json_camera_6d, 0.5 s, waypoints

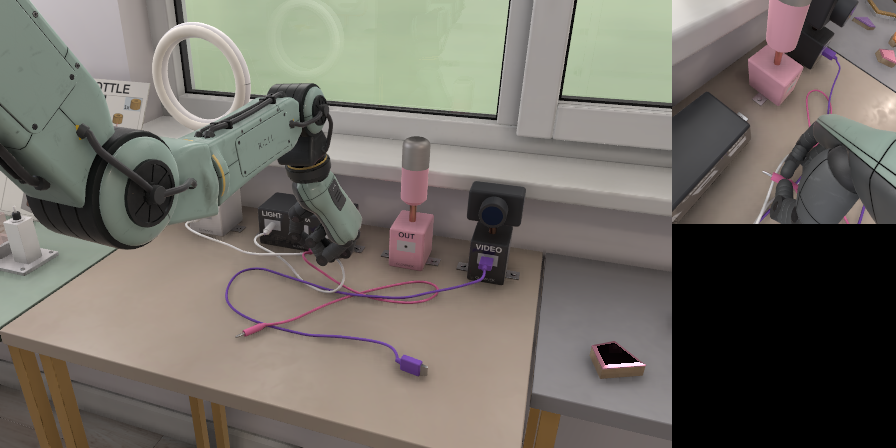R -42 46 954, -43 65 63, 86 51 6, 0, tips 22 45 128, 25 67 131, 8 54 76, -14 51 68. Base. Camera 514, -1 -90 -44
{"arm": {"position": [-0.042, 0.046, 0.954], "rotation": [0.283, -0.565, 0.775, 0.858, 0.510, 0.058], "gripper": 0.000, "thumb": [0.022, 0.045, 0.128], "index": [0.025, 0.067, 0.131], "middle": [0.008, 0.054, 0.076], "ring": [-0.014, 0.051, 0.068]}, "base": [0.000, 0.000, 0.000]}

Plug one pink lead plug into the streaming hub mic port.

{"arm": {"position": [-0.034, 0.043, 0.985], "rotation": [0.512, -0.527, 0.678, 0.790, 0.600, -0.130], "gripper": 0.000, "thumb": [0.023, 0.053, 0.124], "index": [0.026, 0.060, 0.127], "middle": [0.008, 0.053, 0.077], "ring": [-0.014, 0.051, 0.068]}, "base": [0.000, 0.000, 0.001]}
